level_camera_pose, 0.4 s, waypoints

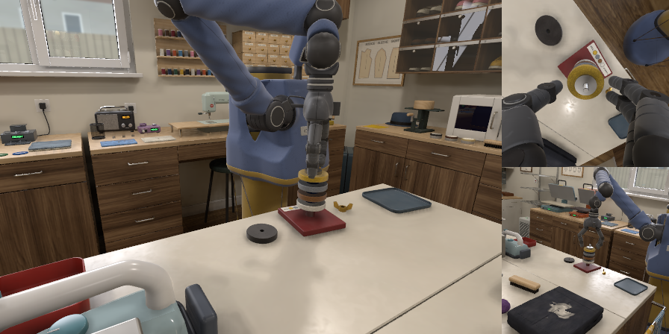R 161 200 697, 0 100 0, 28 0 96, 80, tips 0 -52 176, 15 50 178, -15 50 178. Base. Camera 1242, 0 29 96, 100 -1 0
R540550424500600500528500596080t500500500i500500500m500500500 B500500500

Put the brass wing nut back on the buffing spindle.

R551542431500600501528499596081m500501500
